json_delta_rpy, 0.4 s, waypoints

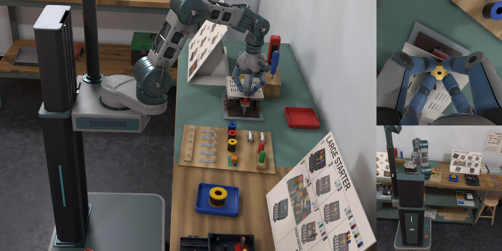R 549 24 127, -1 0 -100, -95 32 1, 20, tips 0 -19 157, 20 0 157, 0 20 157, -20 0 157. Base. Camera 215 -1570 1017, 6 83 -55, 100 -3 6

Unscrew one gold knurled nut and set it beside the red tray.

{"arm": {"position": {"x": 0.1, "y": 0.0, "z": 2.9}, "rotation": {"roll": 0.0, "pitch": -0.1, "yaw": 4.3}, "grip": 0.04, "thumb": {"thumb_x": 0.0, "thumb_y": 11.0, "thumb_z": -5.3}, "index": {"index_x": -19.2, "index_y": 0.0, "index_z": -10.3}, "middle": {"middle_x": 0.0, "middle_y": -17.4, "middle_z": -8.9}, "ring": {"ring_x": 19.7, "ring_y": 0.0, "ring_z": -10.5}}, "base": {"forward": 0.1, "left": 0.0, "turn_left": 0.0}}
